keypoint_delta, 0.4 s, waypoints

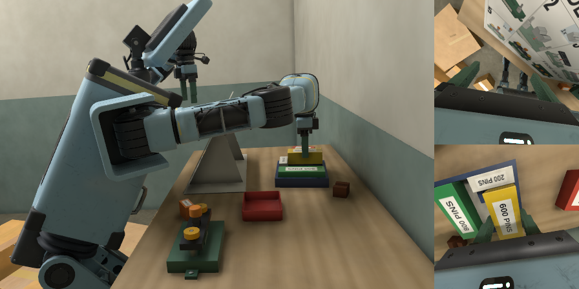R 271 328 1149, 1 100 0, 21 0 98, 54. L -114 138 1304, 0 100 0, 36 0 -93, 110. Base. Camera 1261, -2 24 97, 100 8 0

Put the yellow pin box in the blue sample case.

R501510500500500511496500489 L500500500 B500500500
